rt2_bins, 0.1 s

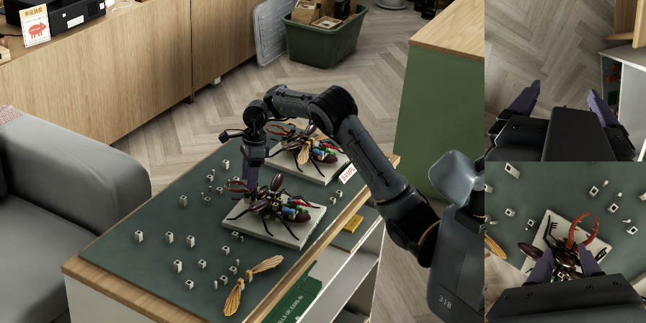R 174 -755 975, 13 6 -99, -33 -94 -10, 49. L 462 -37 706, 0 0 -100, 0 -100 0, 94. Base. Camera 1135 634 2110, -47 -70 -54, -84 55 2

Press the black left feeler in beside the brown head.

0 126 127 128 127 134 100 123 128 128 128 128 128 128 0 128 128 128
